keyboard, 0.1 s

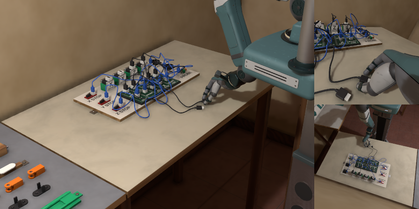R 181 853 1565, -53 85 -3, -7 -1 100, 13, tips 16 28 124, 15 67 125, 6 44 74. Base. Camera 867, 0 49 87, 100 1 0

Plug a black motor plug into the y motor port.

> x13 thumb 1 9 -3 index 1 -8 -3 middle 0 0 -3
